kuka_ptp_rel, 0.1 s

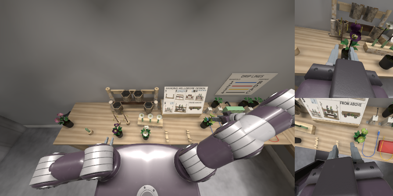R joints 63 42 4 106 -124 -37 50, 348 -510 1155, 47 16 -87, 32 -95 0, 40. L joints 100 89 44 77 -98 -76 -31, 256 314 954, 99 -6 -14, -6 -100 -1, 34. Torso joints 946. Base. Head 0 52. Camera 15 0 1815, 62 0 -78, 0 -100 0

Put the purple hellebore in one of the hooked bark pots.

L: PTP_REL {A1 0.30, A2 2.10, A3 -0.75, A4 -1.63, A5 -2.43, A6 -1.13, A7 0.69}
